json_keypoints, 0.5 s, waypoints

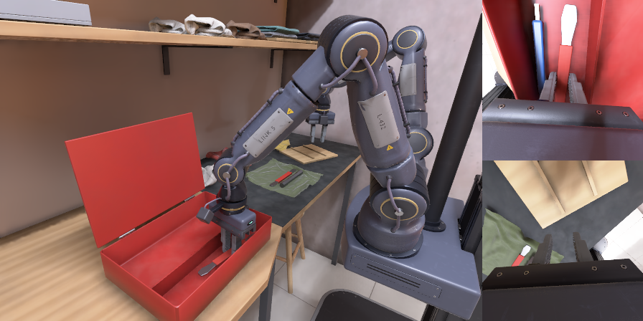R 407 -291 116, 0 0 -100, -77 -64 0, 34. L 366 409 16, 0 0 -100, 99 -15 0, 20. Base. Camera 57 845 471, 51 -77 -38, -83 -56 2
{"right": {"points": [407.4, -291.5, 235.9, 428.1, -274.0, 115.9, 386.2, -308.7, 115.9]}, "left": {"points": [365.8, 409.3, 136.1, 385.8, 406.3, 16.1, 345.9, 412.2, 16.1]}, "base": [0.0, 0.0, 0.000]}

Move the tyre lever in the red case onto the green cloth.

{"left": {"points": [365.8, 409.8, 161.2, 383.8, 407.0, 41.2, 347.8, 412.3, 41.3]}, "base": [0.0, -0.2, 0.000]}
